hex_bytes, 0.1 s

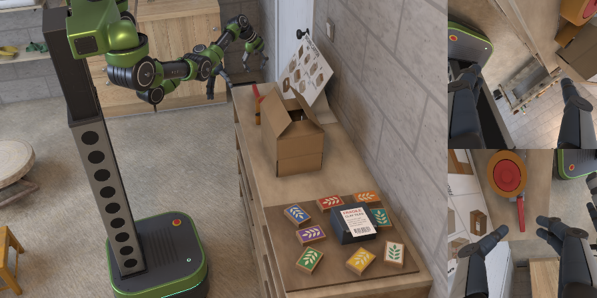R 70 1002 1899, 0 100 0, -99 0 -13, 45, tips 0 -32 146, 12 31 147, -12 31 147. L -103 1089 1853, 17 67 -73, 72 -59 -37, 126, tips 0 75 146, 12 -74 147, -12 -74 146. Base. Camera 1193, -5 61 79, 100 8 0

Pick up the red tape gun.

801800868800800800A3F80080080080080080080080080083A7C6844800800800000800800800800800800800800800800800800
